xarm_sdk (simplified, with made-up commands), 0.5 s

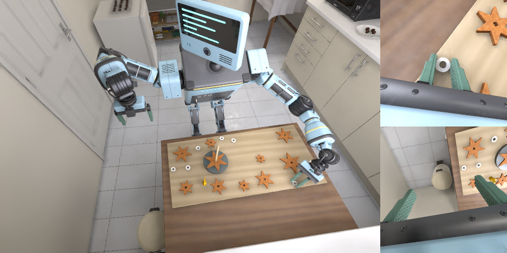R 392 -407 1152, 0 0 -100, 0 100 0, 110. L 673 334 788, 28 -63 -72, -91 -41 0, 26. Base. Camera 899 -219 1769, -57 4 -82, 14 99 -5
right.set_servo_cartesian([391.9, -406.9, 1152.1, 180.0, 0.0, -180.0])
right.set_gripper_position(850)
left.set_servo_cartesian([672.8, 333.9, 787.6, 179.8, -44.0, -65.4])
left.set_gripper_position(204)
base.move(0.0, 0.0, 0.0)

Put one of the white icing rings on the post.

right.set_servo_cartesian([391.9, -406.9, 1152.2, 180.0, 0.0, -180.0])
left.set_servo_cartesian([669.2, 327.0, 803.6, 179.2, -43.8, -65.2])
left.set_gripper_position(176)
base.move(-0.1, 0.0, 0.0)
